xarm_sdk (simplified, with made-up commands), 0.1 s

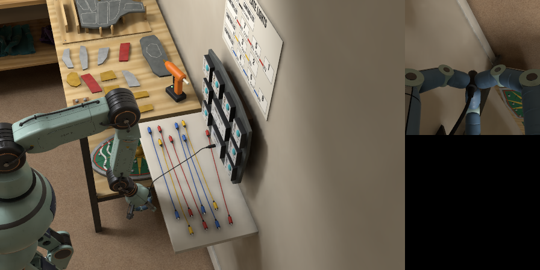R 435 10 648, 46 0 -89, -43 87 -23, 8, tips 0 -12 131, 10 6 132, -10 6 131. Base. Camera 168 -1186 2425, 24 63 -74, 95 -31 5
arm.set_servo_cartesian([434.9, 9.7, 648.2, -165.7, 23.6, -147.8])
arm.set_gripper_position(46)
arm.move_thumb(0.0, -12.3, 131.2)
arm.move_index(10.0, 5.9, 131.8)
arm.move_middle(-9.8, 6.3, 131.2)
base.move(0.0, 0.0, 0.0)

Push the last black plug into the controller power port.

arm.set_servo_cartesian([432.5, 9.6, 653.6, -165.6, 23.6, -147.8])
arm.set_gripper_position(0)
arm.move_thumb(0.0, 2.4, 120.2)
arm.move_index(-10.0, -6.0, 112.8)
arm.move_middle(10.0, -5.8, 113.4)
base.move(0.2, 0.0, 0.0)
